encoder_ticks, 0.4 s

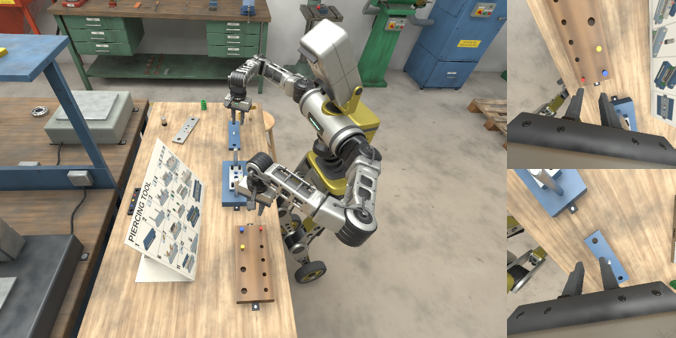R joints 85 73 -71 128 98 -102 2, 332 -278 162, 0 1 -100, 81 -59 0, 29. L joints 101 52 -89 108 99 -97 101, 419 219 176, 0 1 -100, 70 -71 0, 29. Torso joints 416. Base. Camera 631 694 921, -26 -64 -73, -95 32 5
3018,2875,1240,3503,3162,890,2069,29,3196,2641,1032,3277,3175,944,3201,29,416,0,0,2048

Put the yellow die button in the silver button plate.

2990,3129,1263,3528,3180,910,1939,33,3196,2641,1032,3277,3175,944,3201,29,416,0,0,2048
